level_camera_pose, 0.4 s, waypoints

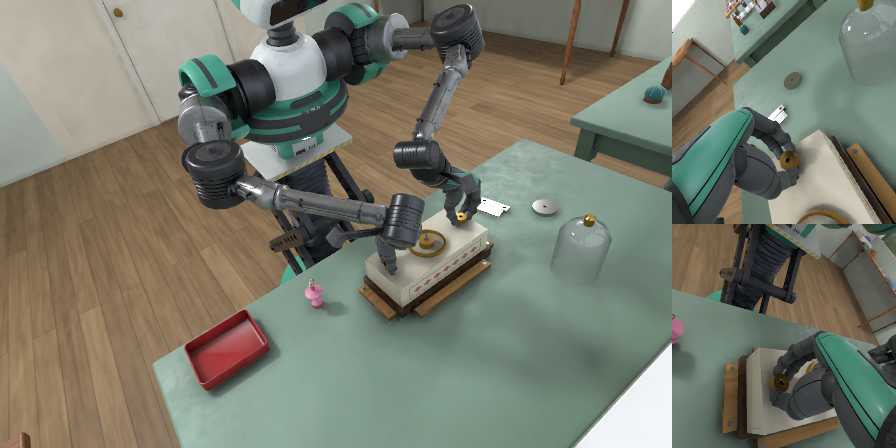R 12 582 551, 0 100 1, -8 -1 100, 16, tips 15 31 124, 24 62 126, 7 61 125, -11 43 56, -22 42 51. L 174 582 664, 0 100 0, -82 0 -58, 16, tips 15 -28 124, 24 -60 125, 6 -59 125, -10 -43 56, -22 -42 51. Base. Camera 674, -11 64 76, 99 16 0
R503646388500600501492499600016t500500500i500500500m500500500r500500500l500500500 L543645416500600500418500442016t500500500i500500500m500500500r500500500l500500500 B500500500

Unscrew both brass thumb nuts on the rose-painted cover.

R503646388500600501496499600019t500499500i500502500m500502500l501500500 L543646416500600500416500446019t500501500i499499500m500499500
